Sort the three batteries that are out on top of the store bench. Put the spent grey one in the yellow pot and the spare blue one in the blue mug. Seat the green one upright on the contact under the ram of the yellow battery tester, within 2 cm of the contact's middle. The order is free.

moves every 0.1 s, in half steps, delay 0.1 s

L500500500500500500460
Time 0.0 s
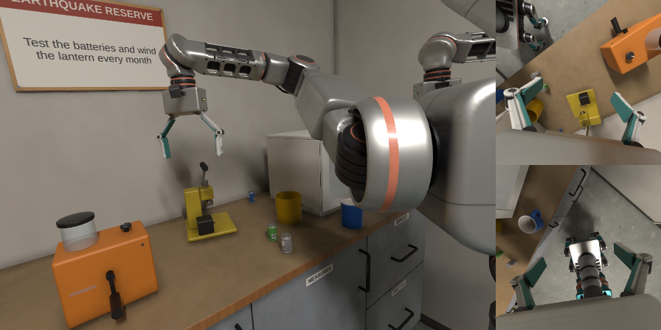C511 R640528435500600500598500480144e719470405 L461521412500600500402500520144e541471435

L504494494496496502460
L509488487489490505460
L516474474481482512460
L526460463471472519460
L536450455465464524500
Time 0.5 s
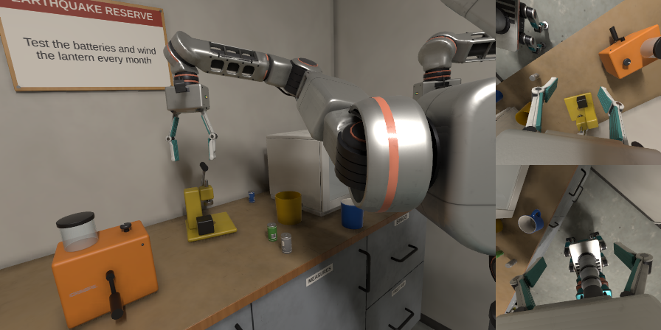C511 R640528435500600500598500480144e719470405 L463519410496600494401497514090e543472437

L544444449462458528500
L550442448461454528500
L554442447461452530500
L557444447464450531500
L559444448465450533500
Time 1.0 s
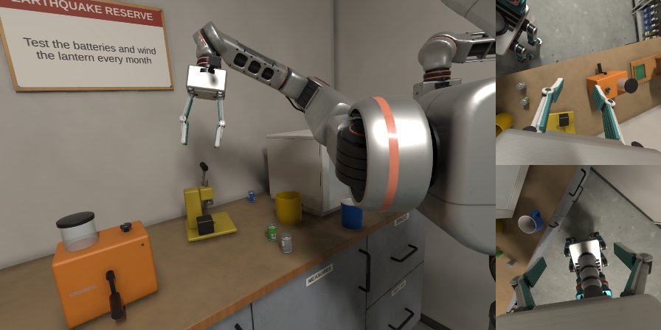C511 R640528435500600500598500480144e719470405 L472507399483592466403478487068e553485444

L562446449468450534500
L564448448468450534500
L566450449468450534500
L568450448470448535500
L573450448470448535500e496570511
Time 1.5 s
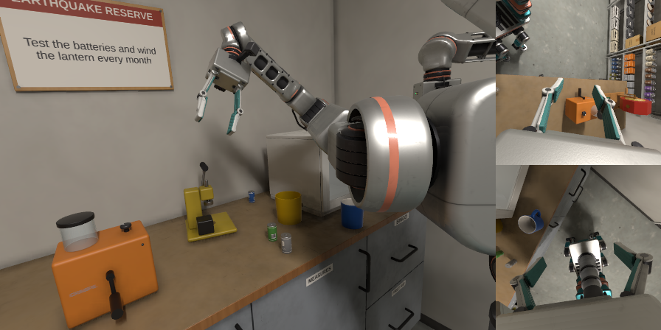C511 R640528435500600500598500480144e719470405 L485497389479577440421450464068e557501449

L574452448473446536500
L577452448472446534500
L580454449475446535500
L583456452474444533500
L588456452477444534500
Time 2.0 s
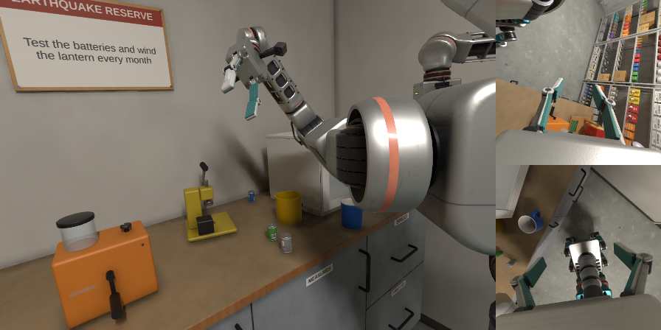C511 R640528435500600500598500480144e719470405 L500487379487560421453426452068e555515450

L594458456477444534500
L598460458478442533500
L605462464479442530500e443532493
L609464468481440529500e440524492
L615468476483440529500e439518490
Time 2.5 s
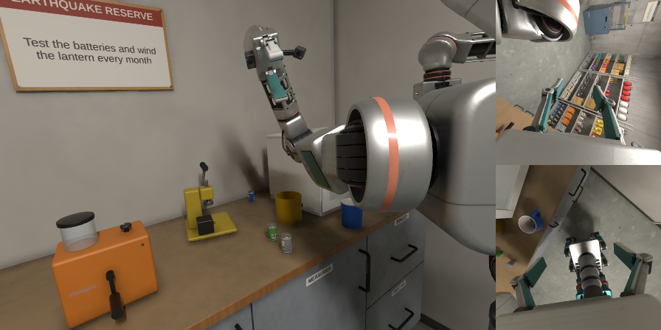C511 R640528435500600500598500480144e719470405 L519479371507546412491412453068e544524450

L620474485483438529500e436514487
L626478493486438527500e436508487
L631484502489438528500e437502486
L636494513493438526500e439498485
L639504525495438527500e446490485
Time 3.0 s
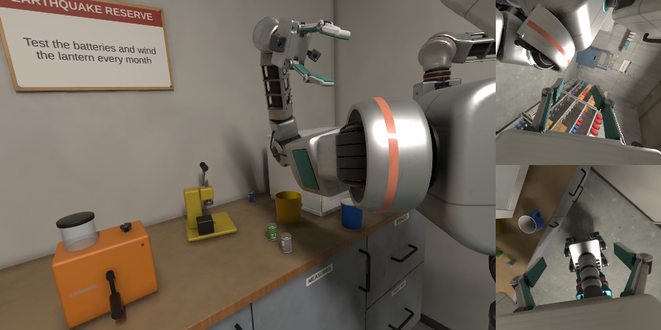C511 R640528435500600500598500480144e719470405 L544474368534542416527410466068e533527448

L641516537500438527500e451486486
L642526548503440530500e456482488
L640542558508442530500e461478488
L637554566511446532500e469476491
L629570572516450532500
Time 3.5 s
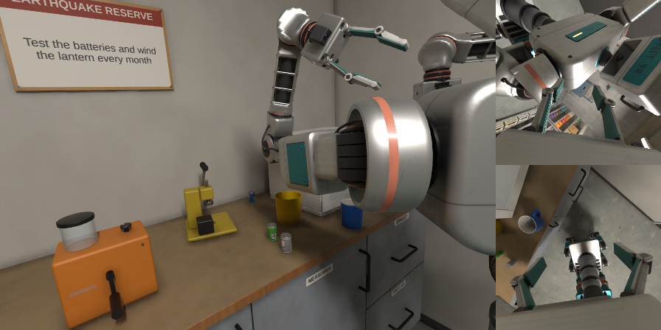C511 R640528435500600500598500480144e719470405 L573478377555552435556419482068e525524445

L622584576520456535500
L609600580525462537500
L598612581528466539500
L581624583530472543500
L565632582533478544500
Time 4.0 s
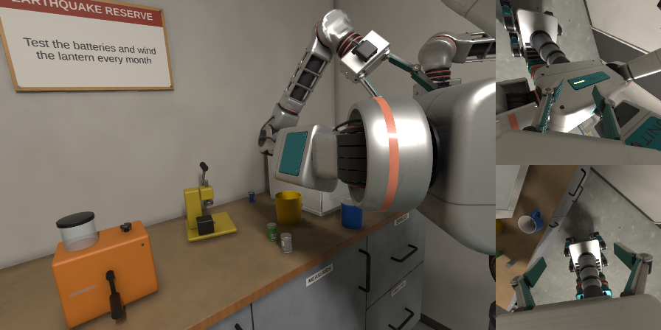C511 R640528435500600500598500480144e719470405 L596497392552574458578439490068e521519444

L544640581535486548500e504468500
L526642579535492548500
L503644579534496550500
L481644579532500551500
L459642579528506551500
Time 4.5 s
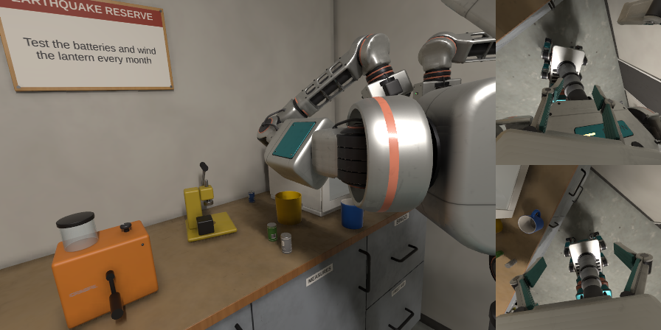C511 R640528435500600500598500480144e719470405 L604526408526594480595471486068e522513444

L436638578523510551500
L414628578519512548500
L394618575514514547500
L376606570510516542500
L359594563503516538500
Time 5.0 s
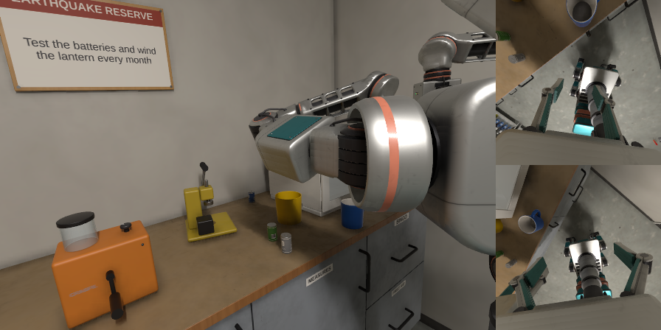C511 R640528435500600500598500480144e719470405 L589553423491599492597507477068e515509441

L349584555497516530500
L339574544492514524500
L333566531489512514500
L329560520487512504500
L329558506487510491500
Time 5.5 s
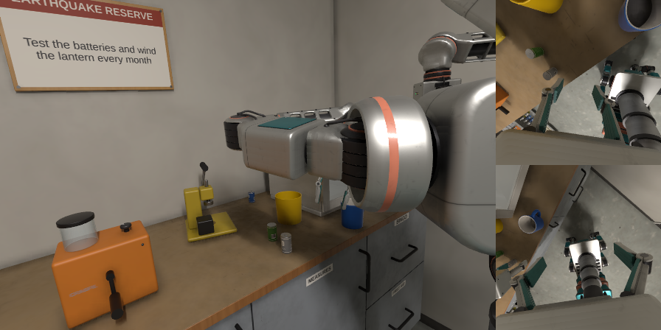C511 R640528435500600500598500480144e719470405 L558569433473596489592522467068e495508428

L334558493488508479500
L353556483493504472500
L383552480498502470500
L420542482503500474500
L452532488505498482500
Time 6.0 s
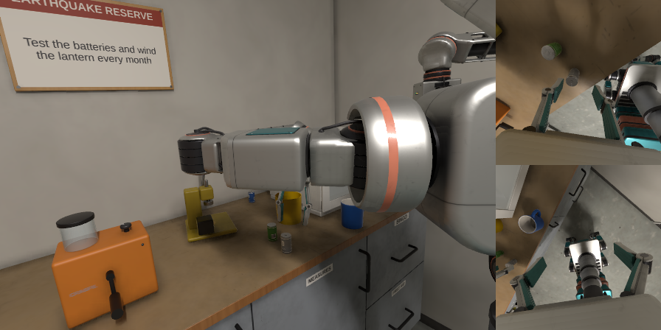C511 R640528435500600500598500480144e719470405 L529580431488598483593505462068e470516395

L475520495504498489500
hold
hold
hold
L500500500
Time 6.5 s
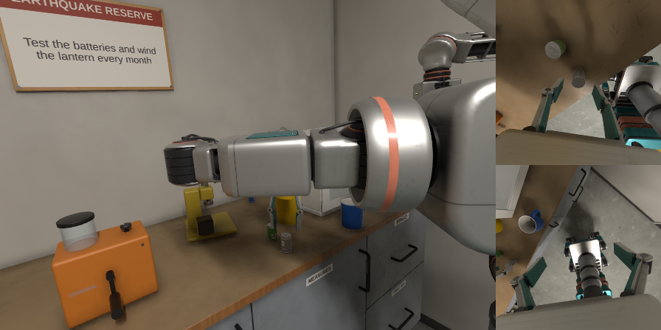C511 R640528435500600500598500481144e719470405 L524584430494599485593500463068e466520382

hold
L500504500
L501516497
L501528497501502502500
L500536496
L500536496
L500530496
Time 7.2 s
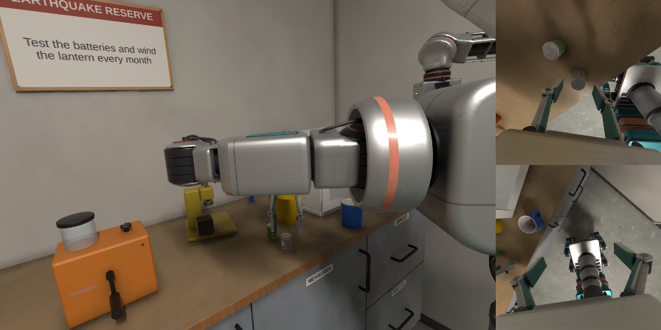C511 R640528435500600500598500480144e719470405 L524587430494599486593501463068e466520383

L499520498
hold
L500504500
hold
L500500500500500500474
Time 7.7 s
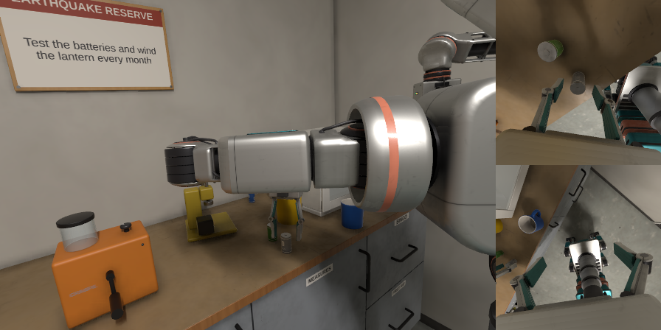C511 R640528435500600500598500480144e719470405 L524591429493599486593501463068e466520382

L500500500
hold
hold
hold
hold
L500500500500500500460
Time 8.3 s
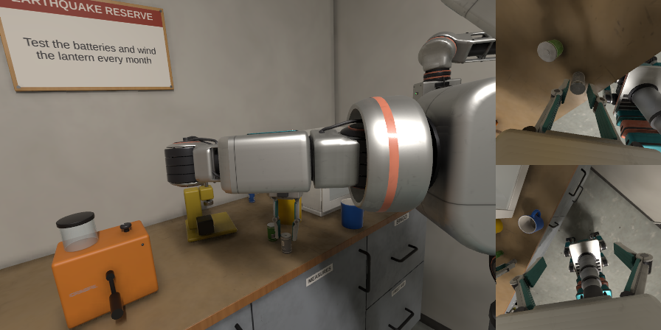C511 R640528435500600500598500480144e719470405 L524591429493599486593501463042e466520382

L500500500500500500460
L500500500500500500467
hold
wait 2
L504480509499494498500
L506460521499488498500
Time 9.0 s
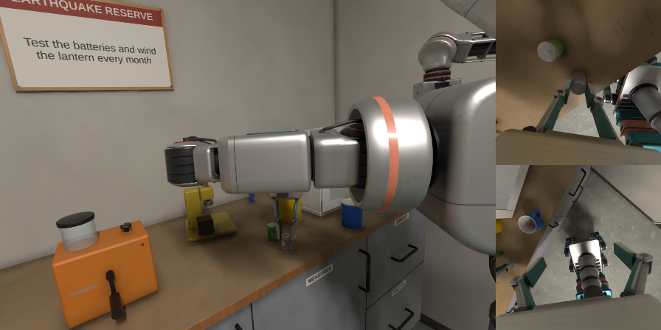C511 R640528435500600500598500480144e719470405 L524591429493599486593501462032e466520382

L514434547499480498500
L519416571500472500500
L526408592500466500500
L528408607500464500500
L528416616500464500500
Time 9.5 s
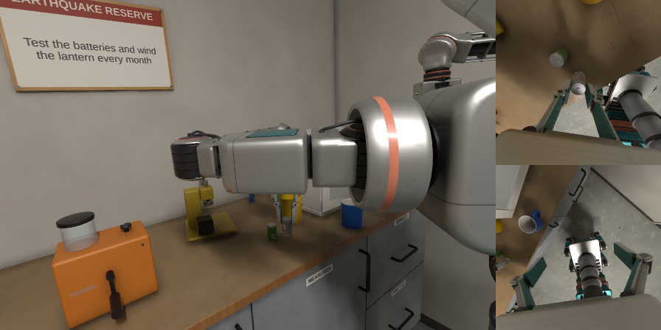C511 R640528435500600500598500480144e719470405 L527579439497599485597500476032e469518391

Re502500499 L527422623502464499500e550460591
L525430628503462501500
L525436632503462501500
L522446634503462501500
L519456633501464502500
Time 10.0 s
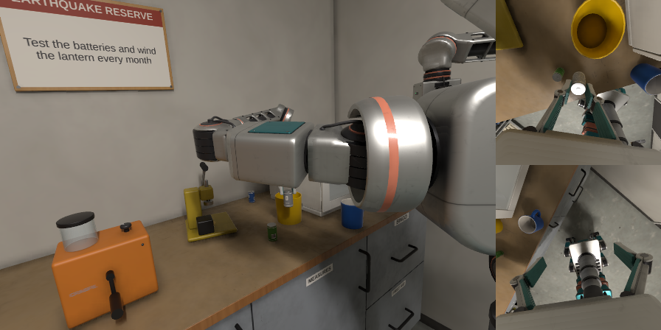C511 R640528435500600500598500480144e719470405 L532563464501599484600499502032e479510410

L515472620503468501500
L511486599503474501500
L507500568503482501500
L503506541
hold
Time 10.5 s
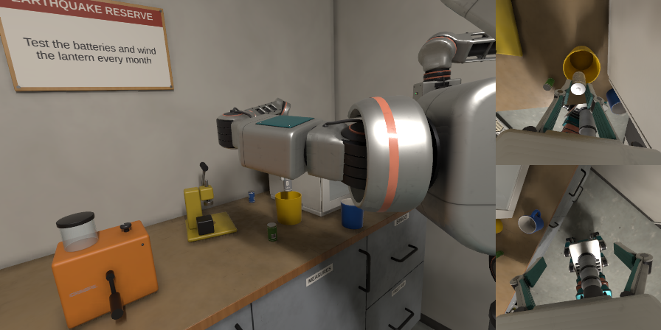C511 R640528435500600500598500480144e719470405 L535558486504599484597500523032e491506424

hold
L499502503502498499500
hold
hold
hold
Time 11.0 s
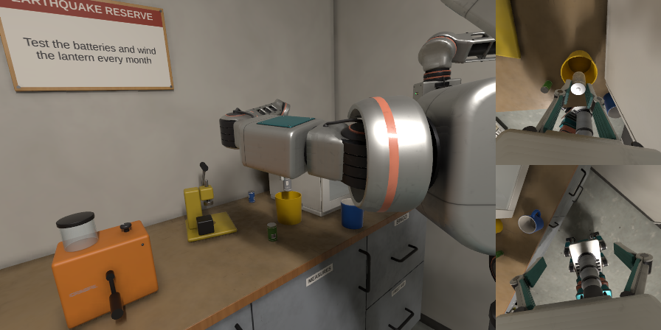C511 R640528435500600500598500480144e719470405 L535559489505599485597499526032e493506425

L501518497498500501500
L500536496499500503500
L499558494
L499570494
L501578493
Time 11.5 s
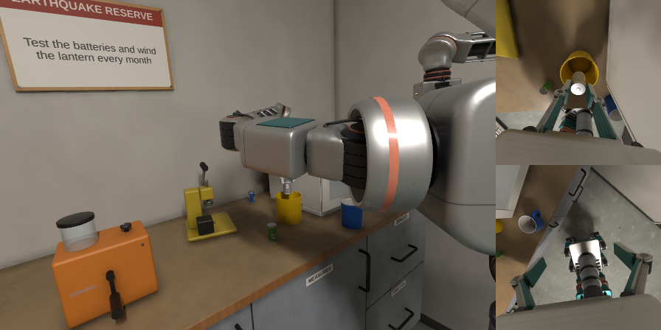C511 R640528435500600500598500480144e719470405 L535563489504599485597500526032e492508425

L503580492
L503582492
L501580493
L501574493
L501566493
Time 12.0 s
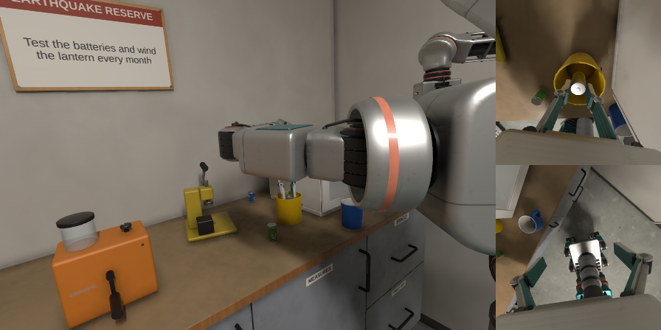C511 R640528435500600500598500480144e719470405 L536580487503599485597501526032e490516424

L502548495
L501532497500500500510
L499516498500500500507
L500508500
hold
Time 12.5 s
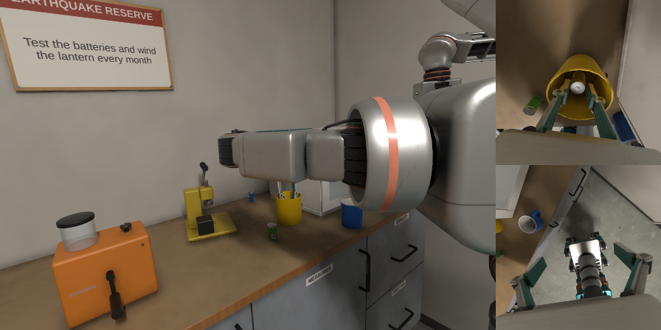C511 R640528435500600500598500480144e719470405 L536589486504599485597501526042e490520424

hold
hold
hold
L500480500
L499458503499500498500
L498432505
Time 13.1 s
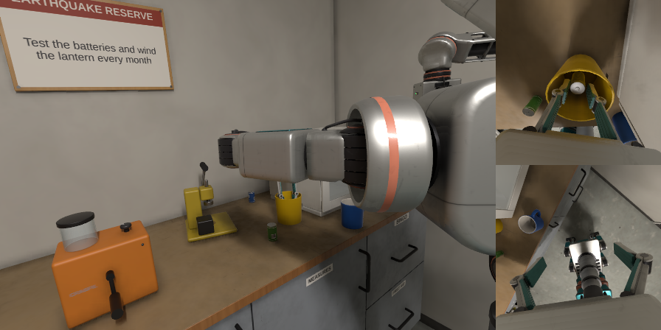C511 R640528435500600500598500480144e719470405 L536589486503599485597501526040e490520424

L497418508
L498410510
L496410515503502501500
L479434539508502503500
L459462570516502505528
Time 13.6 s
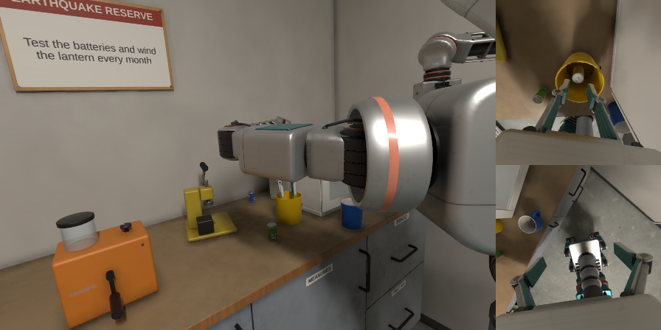C511 R640528435500600500598500480144e719470405 L535574488504599485597500526040e491514424

L441494596523502506500
L432512612528504506500
L429520618530504507500
L425524620530504507500
L425526620531502509500
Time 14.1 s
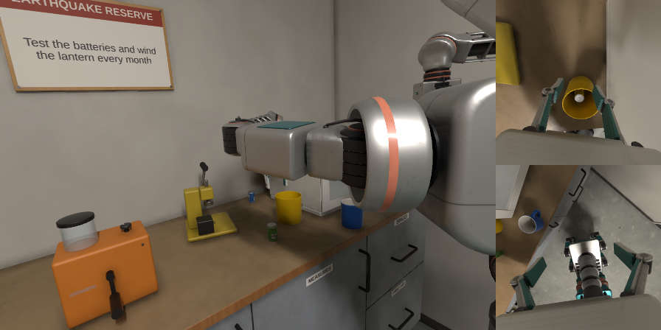C511 R640528435500600500598500480144e719470405 L525571505501600499597499524068e494512428

L423528620533502508500
L425528620533504508500
L425528620533504508500
L426530617532504506500
L431532612532504506500
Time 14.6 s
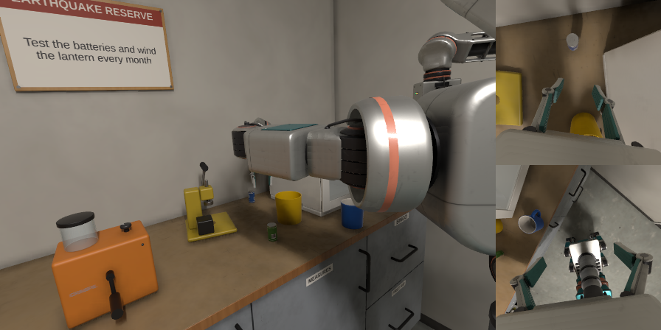C511 R640528435500600500598500480144e719470405 L509576529496598519598500521068e501516433

L441534596528502506500
L454534574523502506500
L470530548516500505500
L483524529511500504500
hold
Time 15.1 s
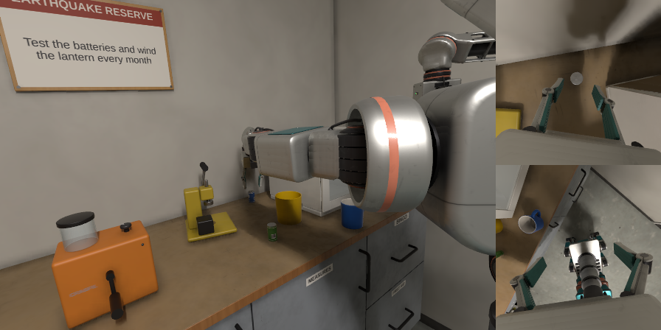C511 R640528435500600500598500480144e719470405 L498582547494594535598499519068e512521440

hold
L499502503503500501500
hold
hold
hold
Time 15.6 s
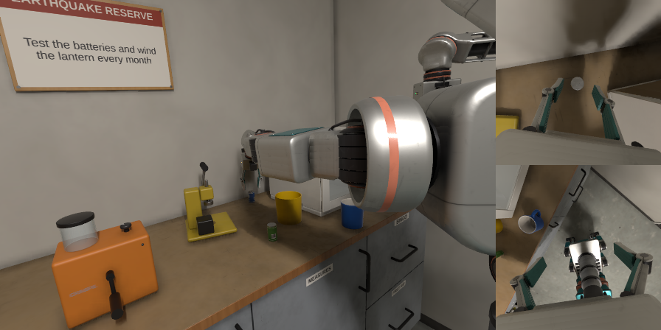C511 R640528435500600500598500480144e719470405 L497584549493592537598500519068e513523440

L498514505
L497526508
L495538509
L495538509
L499532507503500501500
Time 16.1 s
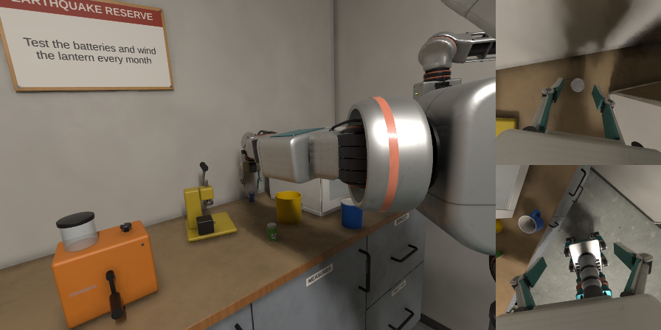C511 R640528435500600500598500480144e719470405 L497587550493592538598500519068e516524442

L498520505
L499510503
hold
hold
L500502500500500500475
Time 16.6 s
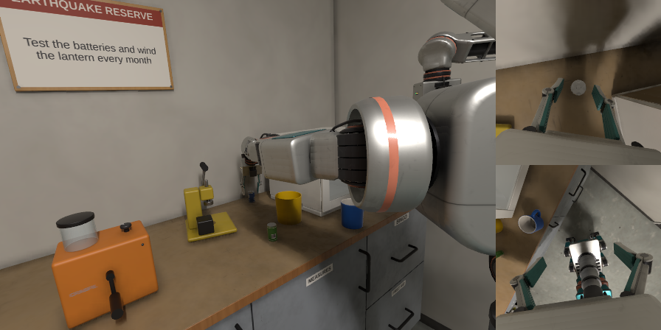C511 R640528435500600500598500480144e719470405 L497591551492592539598500519068e518526443

hold
hold
hold
hold
hold
L500500500500500500460
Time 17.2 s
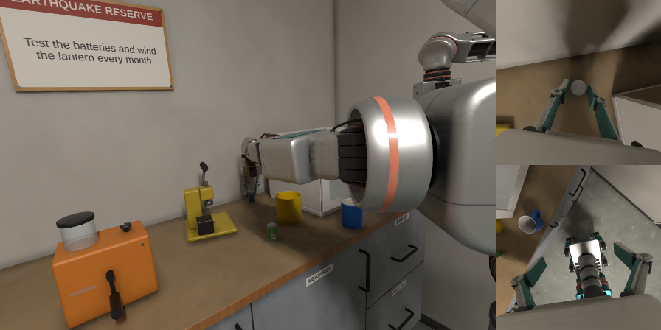C511 R640528435500600500598500480144e719470405 L497591551492592539598500519043e518526443

L500500500500500500460
L500500500500500500467
hold
hold
hold
L506482490500506500500
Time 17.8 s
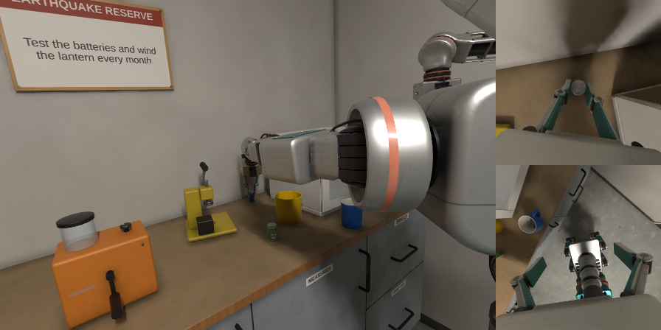C511 R640528435500600500598500480144e719470405 L497591551492592539598500519033e518526443

L516462479500514500500
L529442459500526500500
L540432442499534498500
L554428424499540498500
L565426410499544498500
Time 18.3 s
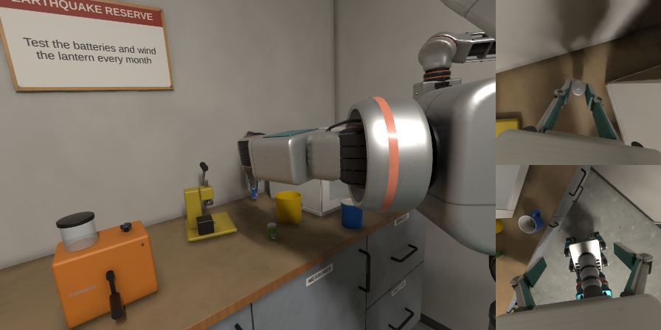C511 R640528435500600500598500480144e719470405 L501583544497592540600501506033e504523435

L576426400499548498500
L585426396496552497500
L590432393496552497500
L595436395496552497500
L597444394497552499500
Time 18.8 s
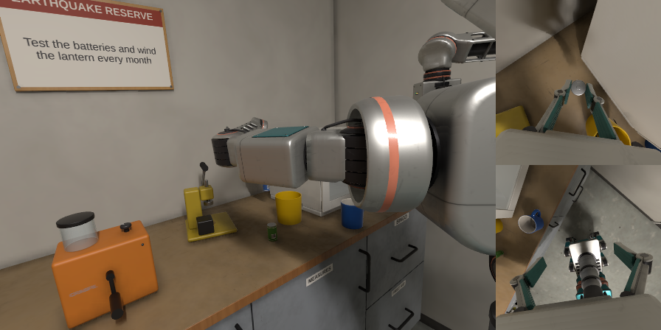C511 R640528435500600500598500480144e719470405 L517569525510592538596501473033e487518421

L602448394497554499500
L604456395497554499500
L607460396499554498500
L610468397499554498500
L612472398499554498500
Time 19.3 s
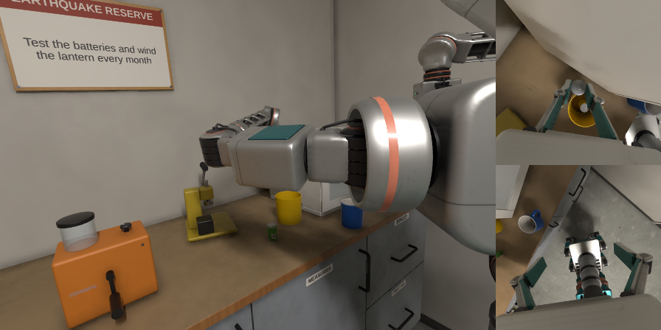C511 R640528435500600500598500480144e719470405 L538559504523592532580501440033e480516413

L615478399497552499500
L618486401497552499500e507490510
L619492403497552499500e513492518
L622500404499554498500e519492524
L624510408499554498500
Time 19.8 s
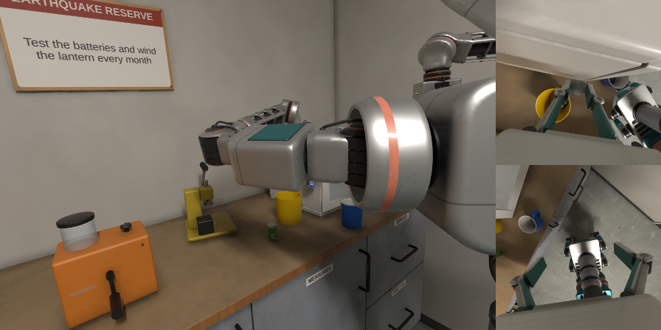C511 R640528435500600500598500480144e719470405 L561556484532592521554501416033e480515412

L622518413499552498500
L632520419498554496500
L634526432497552495500
L600528455499538498500
L548522472499522498500
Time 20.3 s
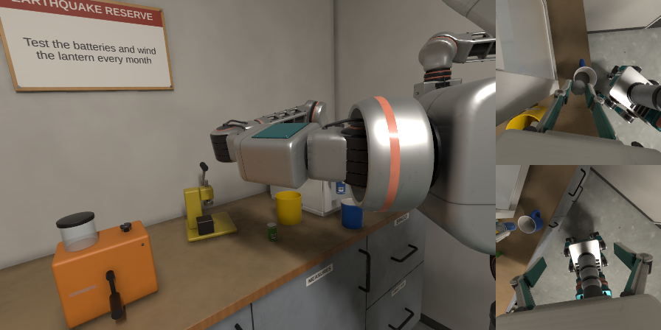C511 R642528435500600500598500480144e719470405 L585560468537593509524500403032e486515420

L519512484
L513506494501506497500
hold
hold
hold
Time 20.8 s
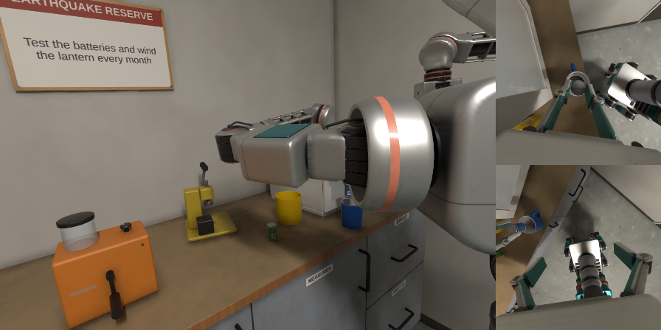C511 R641528435500600500598500480144e719470405 L589562465538592506516500401032e489516423

hold
L503520501
L503542501
L504566500
L507578501
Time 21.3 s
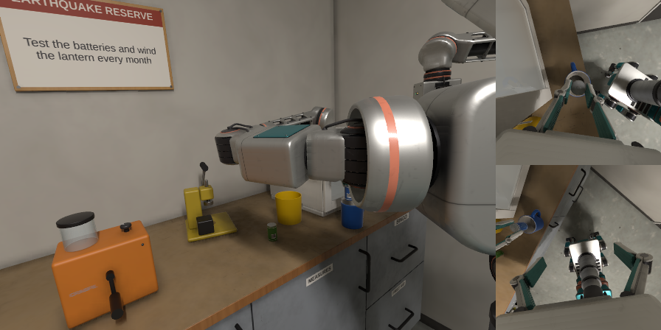C511 R640528435500600500598500480144e719470405 L589566465538592506516500401032e489517423

L512580501
L512576501500502500500
L507558501
L504540500498500501510
L503520501500500500504
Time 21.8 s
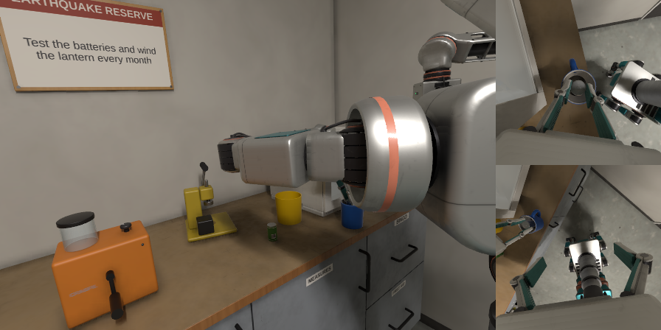C511 R640528435500600500598500480144e719470405 L591581466539592506516500401032e490523424

hold
hold
hold
hold
hold
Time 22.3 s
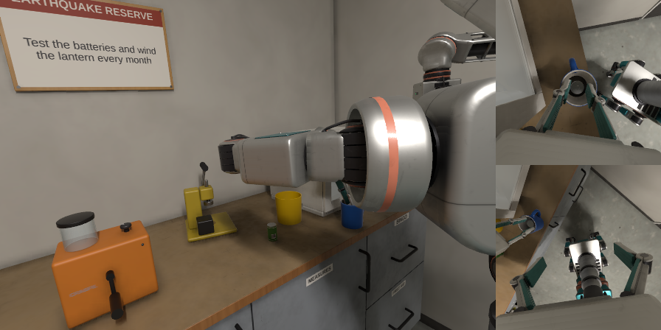C511 R640528435500600500598500480144e719470405 L591583466538592506516500401037e490524424

hold
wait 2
L496480500
L493460499501500502500
L487434500500502504500
L479422499499504512500e505452506
